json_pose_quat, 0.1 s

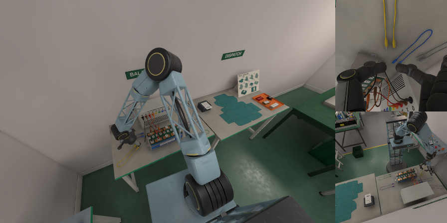R 563 278 134, 29 -15 -94, 79 59 15, 20, tips 0 -23 158, 30 125 157, 0 20 160, -30 125 157. Camera 17 177 954, 67 -23 -71, -33 -94 0
{"arm": {"position": [0.563, 0.278, 0.134], "rotation": [0.166, 0.453, 0.876, 0.000], "gripper": 0.020, "thumb": [0.000, -0.023, 0.158], "index": [0.030, 0.125, 0.157], "middle": [0.000, 0.020, 0.160], "ring": [-0.030, 0.125, 0.157]}}

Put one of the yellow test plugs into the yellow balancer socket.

{"arm": {"position": [0.559, 0.287, 0.084], "rotation": [0.198, 0.389, 0.899, -0.033], "gripper": 0.019, "thumb": [0.000, -0.022, 0.158], "ring": [-0.030, 0.124, 0.157]}}
